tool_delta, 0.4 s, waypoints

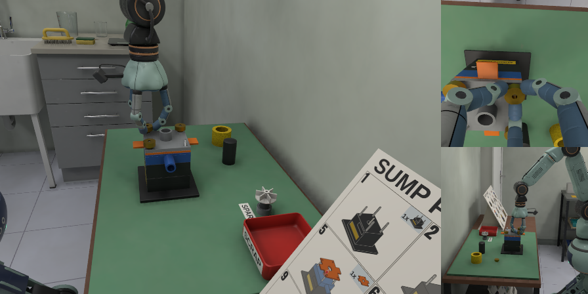R -152 289 673, -1 100 0, 22 0 98, 19, tips 0 -17 146, 16 8 146, -15 10 146. Base. Camera 435, 3 45 90, 100 -6 0

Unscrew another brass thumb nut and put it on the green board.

R499500500500500394485t500509496i487494494m513492493 B500500500
